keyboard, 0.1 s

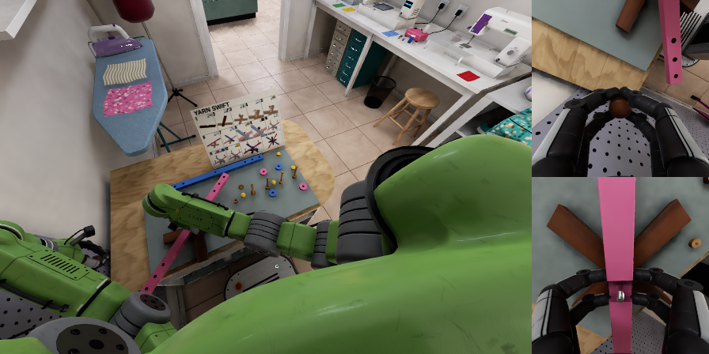R -292 717 199, 0 100 -1, 90 0 -43, 24, tips 18 -20 130, 18 20 130, -18 20 130, -18 -20 130. L -509 592 57, 0 100 0, 74 0 -67, 0, tips 19 5 146, 18 -8 145, -18 -13 147, -18 12 146. Base. Camera 785, 0 86 51, 100 0 0

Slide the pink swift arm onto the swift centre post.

R> x2 thumb 0 -4 2 index 0 7 3 middle 0 7 3 ring 0 -7 3
